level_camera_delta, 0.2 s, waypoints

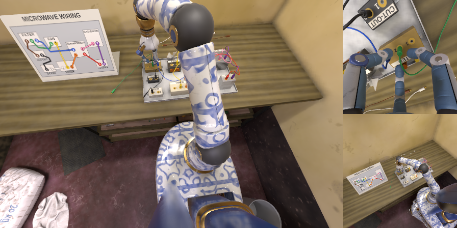R -104 534 561, 0 100 -1, -57 1 82, 29, tips 0 -22 147, 20 11 146, -20 11 146. Base. Head -7 66. Camera 1455, 0 91 41, 100 0 0

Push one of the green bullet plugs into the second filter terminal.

R500508500500500500501i500500501m500500500 B500500500
